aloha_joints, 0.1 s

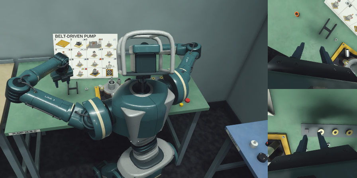R joints 104 62 -113 107 -87 78 48, 437 -308 66, 1 0 -100, -9 -100 0, 35. L joints 122 48 -119 110 -85 71 59, 481 213 162, 26 0 -97, 0 -100 0, 54. Torso joints 349. Base. Camera -550 465 1082, 59 -44 -68, -54 -84 7
[2.122, 0.830, -2.070, 1.924, -1.483, 1.243, 1.033, 0.49, 1.808, 1.087, -1.966, 1.869, -1.523, 1.359, 0.845, 0.32, 0.349, 0.000, 0.000, 0.000]

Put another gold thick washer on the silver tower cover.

[2.121, 0.830, -2.070, 1.924, -1.484, 1.243, 1.033, 0.49, 1.801, 1.163, -1.974, 1.880, -1.548, 1.361, 0.784, 0.32, 0.349, 0.000, 0.000, 0.000]
